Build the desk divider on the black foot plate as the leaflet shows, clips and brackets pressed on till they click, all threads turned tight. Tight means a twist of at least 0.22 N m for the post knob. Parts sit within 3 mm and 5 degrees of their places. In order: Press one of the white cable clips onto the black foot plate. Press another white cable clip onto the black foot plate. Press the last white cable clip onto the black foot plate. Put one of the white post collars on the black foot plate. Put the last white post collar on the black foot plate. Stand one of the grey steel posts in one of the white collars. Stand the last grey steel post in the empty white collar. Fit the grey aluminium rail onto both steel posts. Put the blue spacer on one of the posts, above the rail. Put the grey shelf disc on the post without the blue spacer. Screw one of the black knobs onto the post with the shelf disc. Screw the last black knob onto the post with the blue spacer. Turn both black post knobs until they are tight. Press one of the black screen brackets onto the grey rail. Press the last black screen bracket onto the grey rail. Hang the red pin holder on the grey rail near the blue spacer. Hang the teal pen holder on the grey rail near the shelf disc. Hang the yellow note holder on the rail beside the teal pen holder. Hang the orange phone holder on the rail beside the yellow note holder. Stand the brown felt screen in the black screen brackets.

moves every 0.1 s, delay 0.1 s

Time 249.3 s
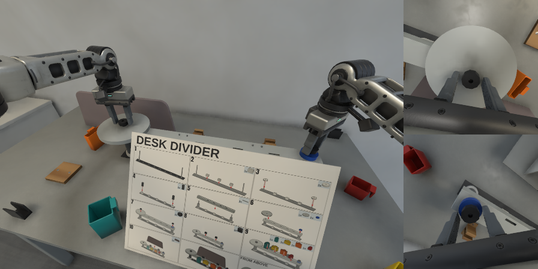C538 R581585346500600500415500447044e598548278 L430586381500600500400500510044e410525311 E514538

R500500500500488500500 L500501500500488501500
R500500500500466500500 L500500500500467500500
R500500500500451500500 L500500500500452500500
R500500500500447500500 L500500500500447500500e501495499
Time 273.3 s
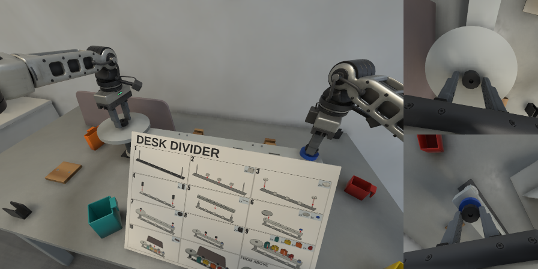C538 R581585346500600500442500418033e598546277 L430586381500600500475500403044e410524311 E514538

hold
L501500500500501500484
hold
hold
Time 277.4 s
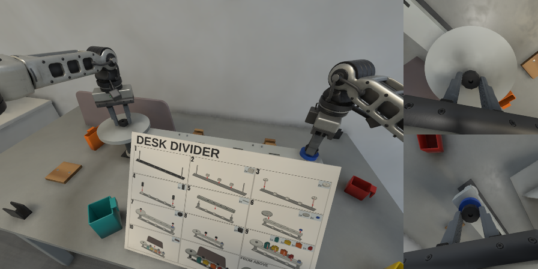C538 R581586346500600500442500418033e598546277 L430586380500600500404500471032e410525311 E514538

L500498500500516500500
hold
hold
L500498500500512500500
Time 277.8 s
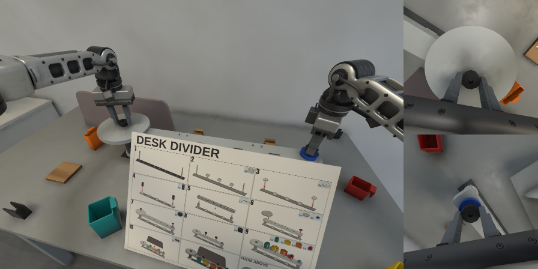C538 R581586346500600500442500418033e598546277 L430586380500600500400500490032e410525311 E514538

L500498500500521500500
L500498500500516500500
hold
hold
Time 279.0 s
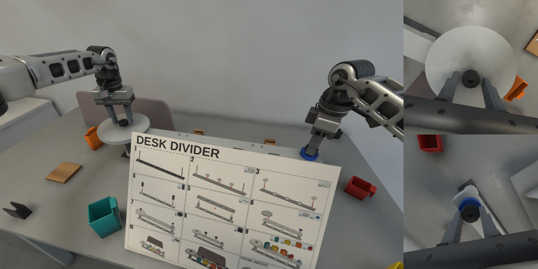C538 R581586346500600500442500418033e598546277 L430586381500600500400500493044e410525311 E514538

L500500500500458500500
L500500500500458500500
L500500500500458500500e501496500
L500500500500458500500
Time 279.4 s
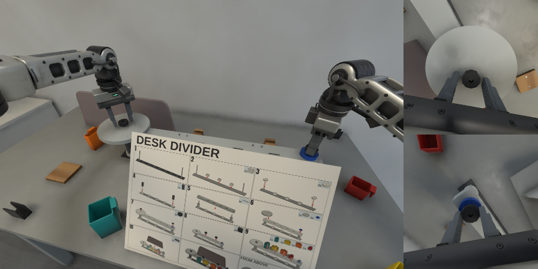C538 R581586346500600500442500418033e598546277 L430586381500600500423500436044e410525311 E514538

L501499500500461500500
L501500500500476500500
L500500500500491500500
hold
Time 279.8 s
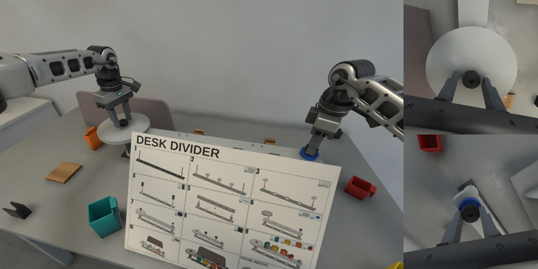C538 R581585346500600500442500418033e598546277 L430586381500600500459500409044e410524312 E514538

L500500500500500500483
hold
hold
hold
hold
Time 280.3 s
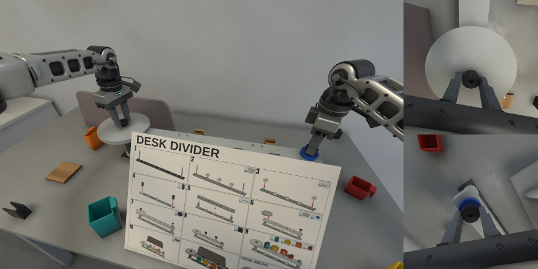C538 R581585346500600500442500418033e598546277 L430586381500600500459500409033e410524312 E514538

hold
L501500500501502500492
L501500500501512500500
L501500501500521500500
L501500501500516500500
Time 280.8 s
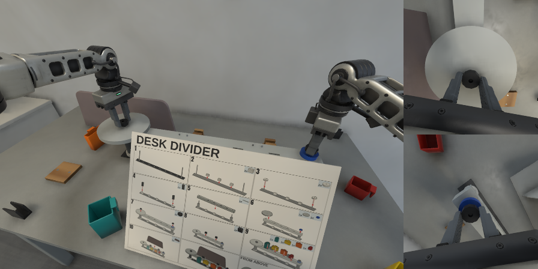C538 R581585346500600500442500418033e598546277 L430586381499600500449500414033e410524311 E514538

hold
hold
L501500500500512500500
L501500500500521500500
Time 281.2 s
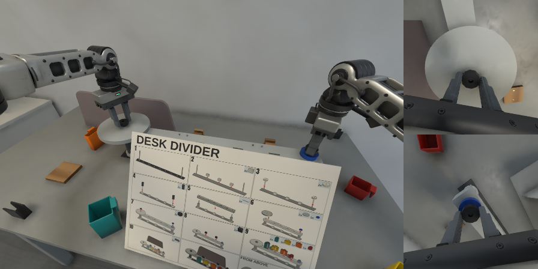C538 R581585346500600500442500418033e598546277 L430586381499600500439500421033e410524312 E514538

L501499500500516500500
hold
hold
L501499500500500500490
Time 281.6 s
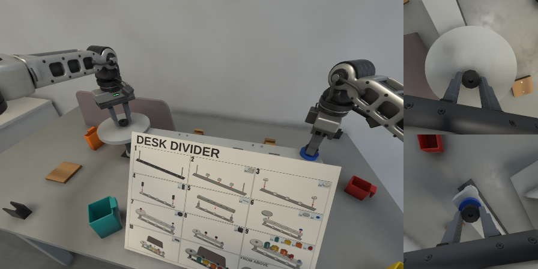C538 R581585346500600500442500418033e598546277 L430586381499600500425500433033e410525311 E514538

hold
L501499500500502500500
L501499500500512500500
L501499500500520500500
L501499500500516500500
hold
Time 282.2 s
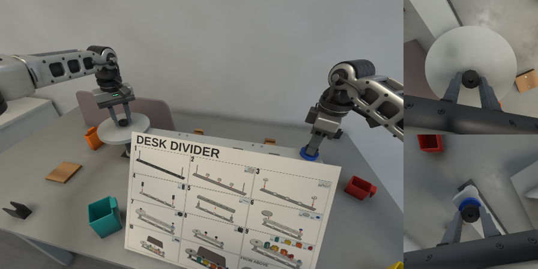C538 R581585346500600500442500418033e598546277 L430586381499600500416500446033e410525311 E514538

hold
hold
L500499500500512500500
L500499500500521500500
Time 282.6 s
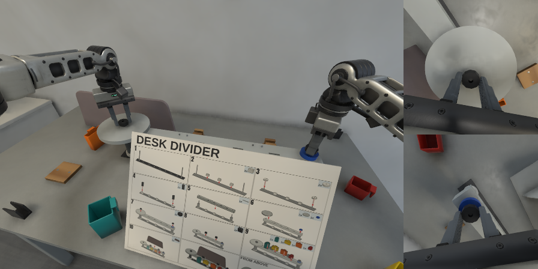C538 R581585346500600500442500418033e598546277 L430586381499600500413500451033e410525311 E514538

L500499500500516500500
hold
hold
L500499500500512500500
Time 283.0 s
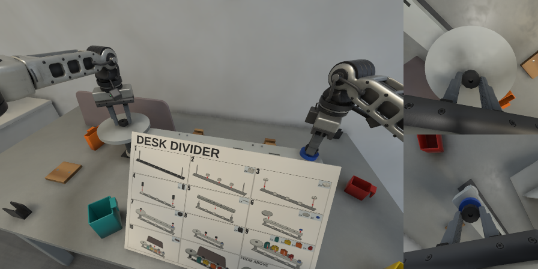C538 R581585346500600500442500418033e598546277 L430586381499600500405500469033e410525311 E514538

L500499500500522500500
L500499500500517500500
hold
hold
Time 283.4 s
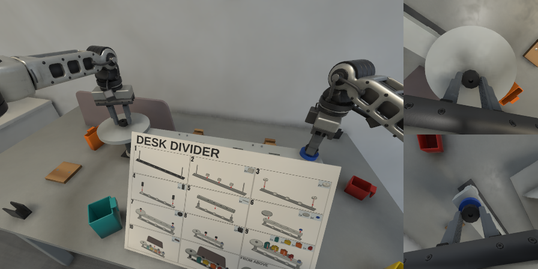C538 R581585346500600500442500418033e598546277 L430586381500600500401500488033e410525311 E514538

R500500500500500500514 L500499500500501500514
hold
hold
hold
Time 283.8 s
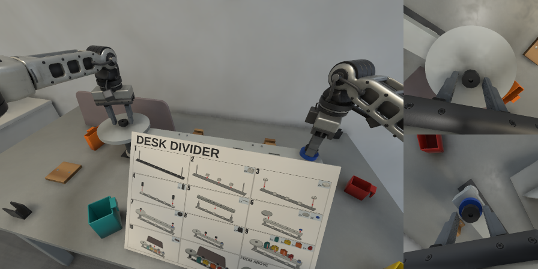C538 R581585346500600500442500418047e598546277 L430585381500600500401500489047e410525311 E514538

R500499500 L500500500
R500494500 L500495500
R500488500 L500489500
R500479500 L500480500
R499474500 L500474500e502486499
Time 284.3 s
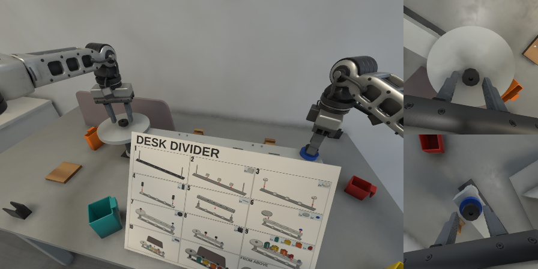C538 R581583346500600500442500418047e598545278 L430583381500600500401500490047e410525311 E514538

R499477500e501483502 L501477500
R500485500e502486500 L500484500
R501492500e501493500 L500492500
Re500497501
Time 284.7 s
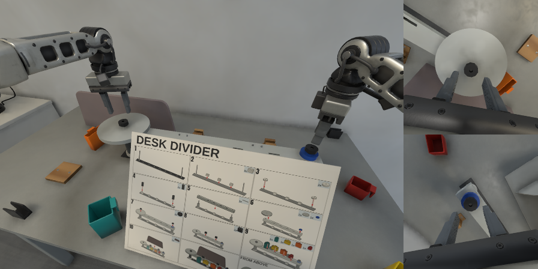C538 R581574346500600500442500418047e599539279 L430574381500600500401500490047e410520311 E514538

hold
hold
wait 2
R500501500 L500501500
hold
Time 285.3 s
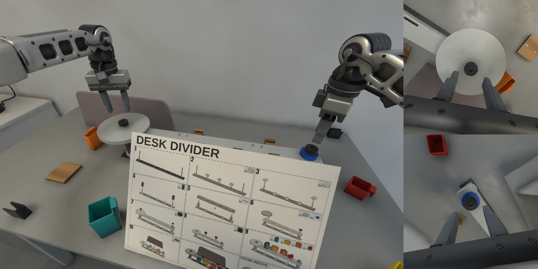C538 R581573346500600500442500418047e599538279 L430573381500600500401500490047e411520311 E514538

L500501500
hold
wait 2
L496502497500498500500
L492504492500496500500
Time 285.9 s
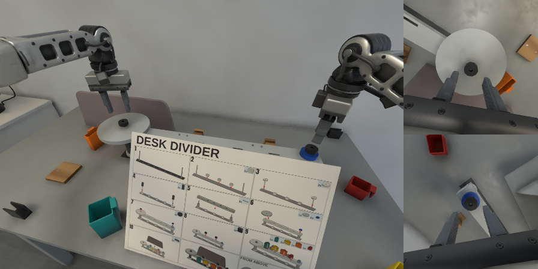C538 R581573346500600500442500418047e599539279 L430574381500600500401500490047e411520311 E514538

R500500500 L486506485500492500500
L480509479500488500500
L473513473500485499500
L469515468500483499500
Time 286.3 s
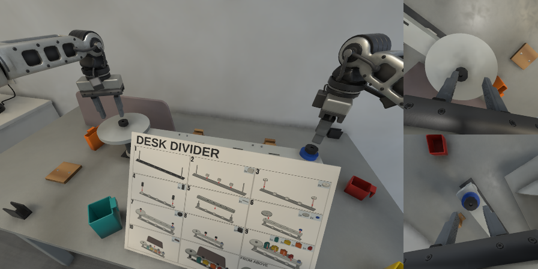C538 R581573346500600500442500418047e599539279 L424576375499600500402499478047e402521306 E514538

L468515466499482500500
L468515466499481500500
L468515467500481500500
L468515466500482500500
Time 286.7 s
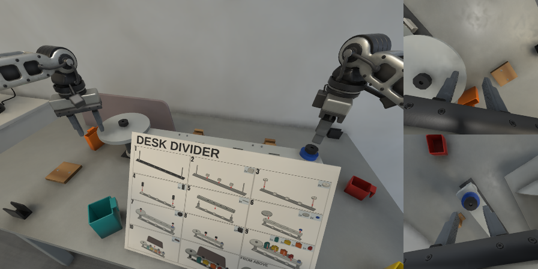C538 R581574346500600500442500418047e599539279 L410583361500600500412500453047e388525292 E514538

L468515466500482500500
L468516466499482500500
L468516467499482500500
L468515467500481500500
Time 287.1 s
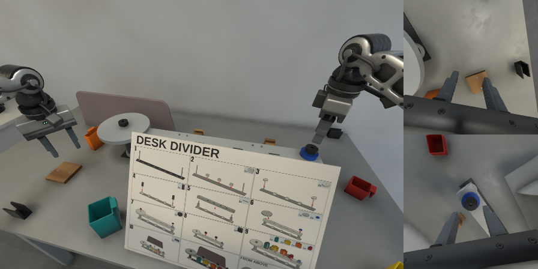C538 R581573346500600500442500418047e599539279 L396590346500600500428500431047e378530276 E514538

L469515466500481500500
L468515466500482500500e493513463
L468516467500482500500
L469515468500482500500
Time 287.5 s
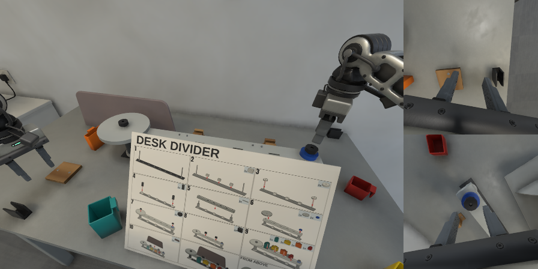C538 R581573346500600500442500418047e599539279 L383596331500600500450500413047e373535260 E514538

L472513470499484500500
L477511475499487500500
L484508483500490500500
L490505490500494500500
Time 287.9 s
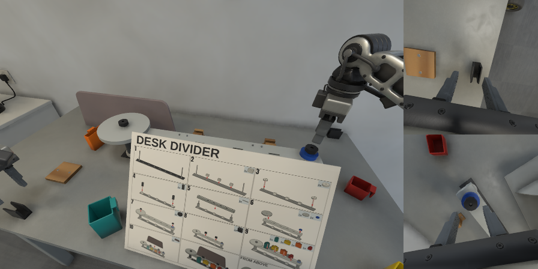C538 R581573346500600500442500418047e599539279 L371602319500600500472500404047e372538247 E514538

L495502495
hold
hold
hold
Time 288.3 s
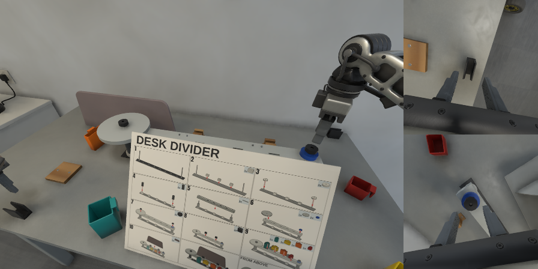C538 R581573346500600500442500418047e599539279 L368603316500600500477500403047e372538244 E514538

L500504501
L500509501
L499516502e500502505
L499521502500499501500e500502506
L500521502e500500506
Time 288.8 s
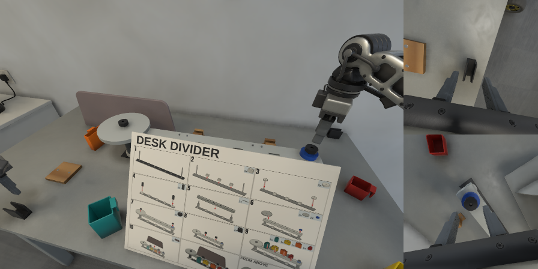C538 R581573346500600500442500418047e599538279 L368607316500600500477500403047e372538246 E514538

L500519501e500500506
L500516501
L500515500
L500513500
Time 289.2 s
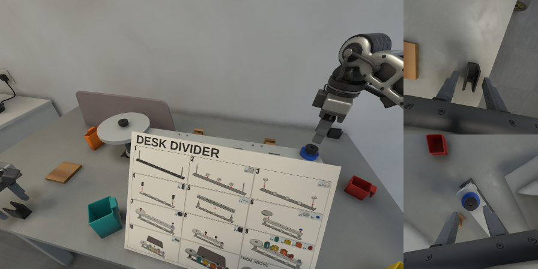C538 R581573346500600500442500418047e599538279 L368615317499600500478500402047e372538248 E514538

L500510500
L500505500
hold
hold
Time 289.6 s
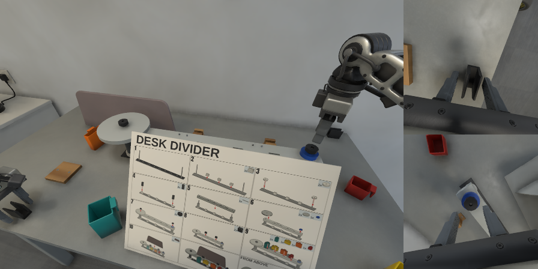C538 R581573346500600500442500418047e599538279 L368620317499600500478500402047e372538250 E514538

L500500500500500500468
hold
hold
hold
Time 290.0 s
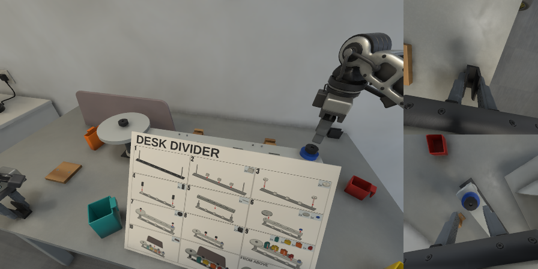C538 R581573346500600500442500418047e599538279 L367620317499600500478500402023e372538250 E514538

L500499500
L500495500
L500491500
L500484500
L500478500
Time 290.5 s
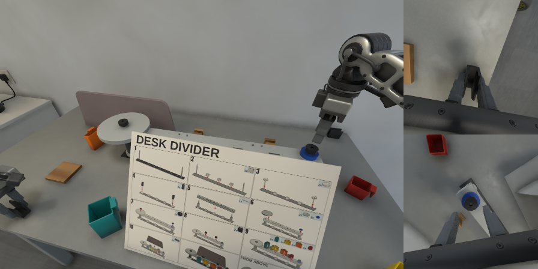C538 R581573346500600500442500418047e599538279 L367618317499600500478500402023e372538249 E514538

L500481500
L500488500
L500494500
hold
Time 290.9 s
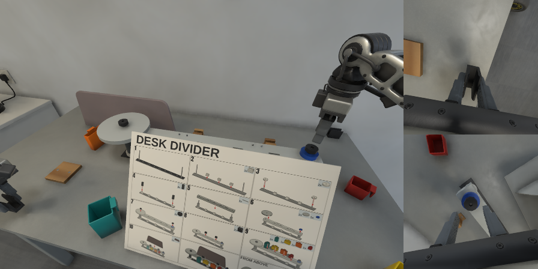C538 R581573346500600500442500418047e599538279 L367610317499600500478500402023e372538247 E514538

hold
hold
L504497502
L509494504
L518488508e500501505
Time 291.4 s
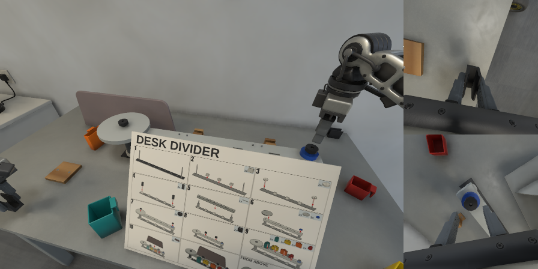C538 R581573346500600500442500418047e599538279 L368609317499600500478500402023e372538247 E514538

L526482512e500500507
L534476516e501500514
L540473518
L542471520
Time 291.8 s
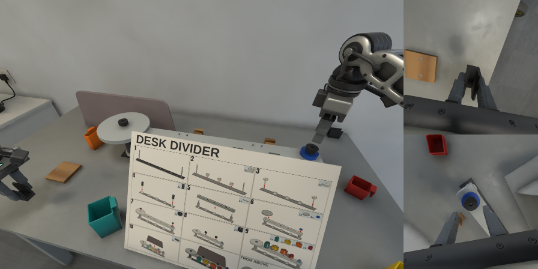C538 R581573346500600500442500418047e599538279 L379602322499600500478500402023e372538250 E514538

L543472519
L545474520
L546477521
L548482522500501499500
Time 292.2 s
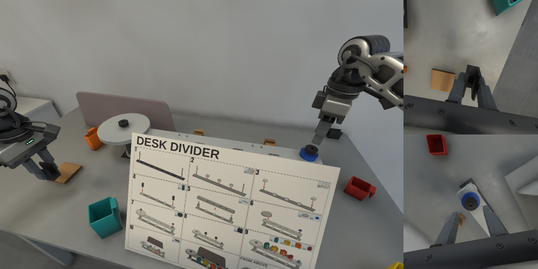C538 R581574346500600500442500418047e599539279 L397591330499600500478500402023e374534262 E514538

L548486522
L549490522
L550493523
L551497523
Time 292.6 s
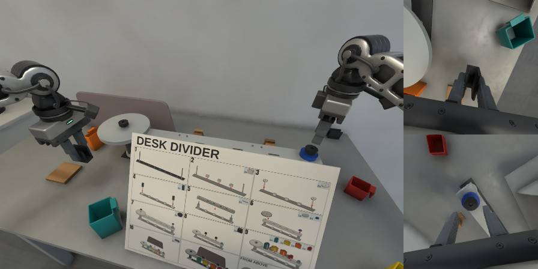C538 R581574346500600500442500418047e599539279 L418584340499600500477500403023e380528279 E514538

L550499523501500500500
L550500523
L550500523
L551500523e539492534
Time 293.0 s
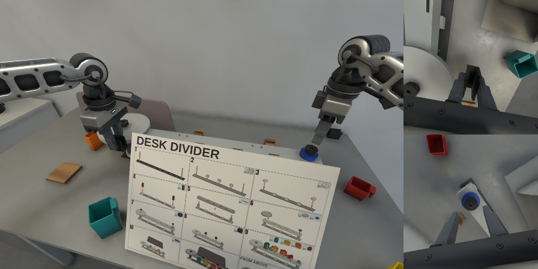C538 R581574346500600500442500418047e599539279 L441583350499600500477500403023e392524297 E514538

L551500523e542492531
L550499523
L548500522
L543500520
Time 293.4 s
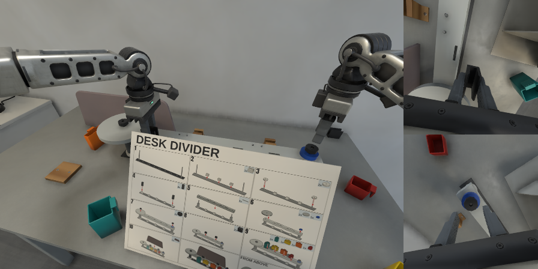C538 R581573346500600500442500418047e599538279 L463583360499600500478500403023e410520311 E514538

L535500516
L524500511
L514500506
L506500503
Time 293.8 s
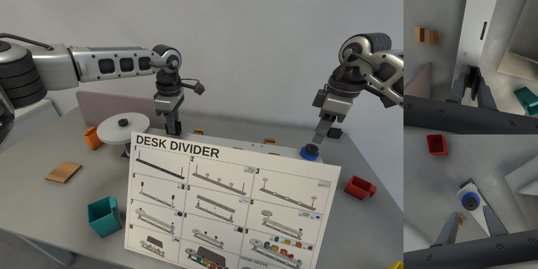C538 R581573346500600500442500418047e599538279 L478583367499600500477500403023e426521318 E514538

hold
hold
L500499500
hold
L503501502
